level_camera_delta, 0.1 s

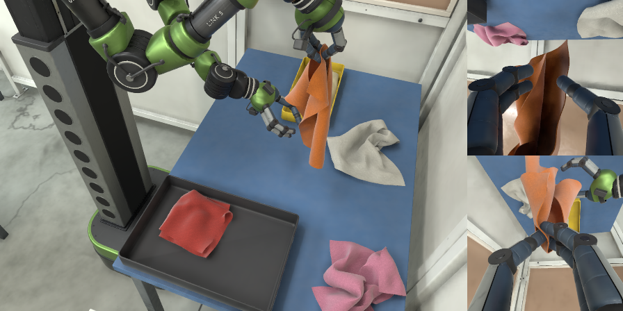R 186 449 675, 27 92 30, -86 9 50, 0, tips 0 -6 145, 12 2 147, -12 4 148. L 163 718 730, 70 41 -59, 65 0 76, 30, tips 0 24 145, 12 -23 146, -12 -23 147. Base. Camera 892, 0 75 66, 100 0 0

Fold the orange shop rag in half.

R500500500t500523487i500482490m500480489 L505504492495502495501t500500500i500500500m500500500 B500500500
